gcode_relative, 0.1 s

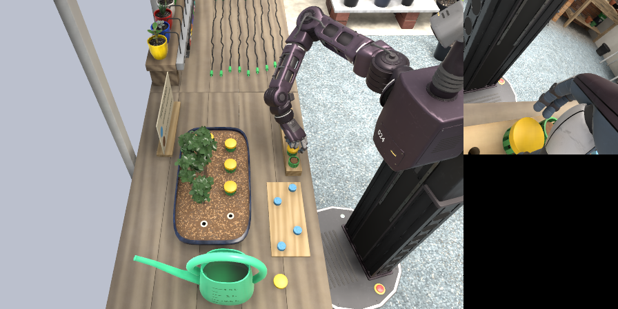R 258 -240 82, 0 0 -100, -50 86 0, 48, tips 13 9 104, 20 69 106, 5 70 105, -8 34 55, -18 33 50. Base. Camera 670 446 1060, -15 -58 -80, -97 26 -1

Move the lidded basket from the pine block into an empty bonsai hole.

G91 G1 X-0.4 Y0.1 Z-3.2 A0.0 B0.0 C0.0 S48.3
